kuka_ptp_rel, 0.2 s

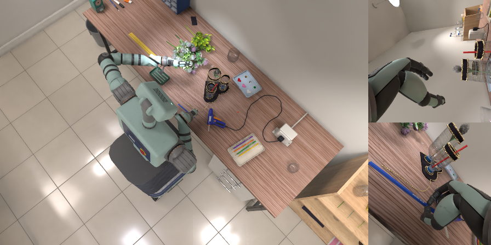R joints 12 5 -50 124 16 -120 84, 335 -12 62, 3 -2 -100, 100 5 3, 0, tips 15 30 90, 16 46 91, 5 38 54. L joints 15 76 -29 117 37 22 -23, 493 238 240, 87 -33 -37, 0 75 -66, 51, tips 13 -8 105, 18 -70 106, 3 -71 106. Torso joints 242. Base. Camera -132 -426 1753, 22 24 -95, 75 -66 1

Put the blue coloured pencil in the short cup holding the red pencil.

R: PTP_REL {A1 6.69, A2 3.99, A3 -0.69, A4 1.40, A5 2.60, A6 2.52, A7 -6.68}
R: GRIP(0.5)
L: PTP_REL {A1 0.04, A2 -0.06, A3 -0.01, A4 0.03, A5 0.03, A6 -0.12, A7 -0.01}
L: GRIP(50.8)
